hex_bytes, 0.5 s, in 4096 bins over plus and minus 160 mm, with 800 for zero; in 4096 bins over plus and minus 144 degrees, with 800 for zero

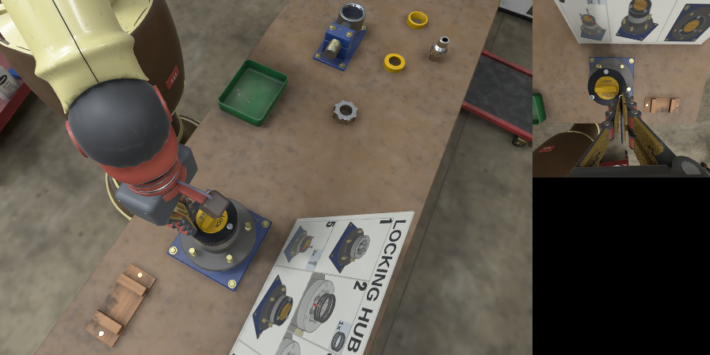R -125 544 167, 0 100 -2, -42 -2 -91, 4. Camera 726, 1 91 40, 100 -1 0

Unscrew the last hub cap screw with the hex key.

8218487FF8067FA4A8FFF
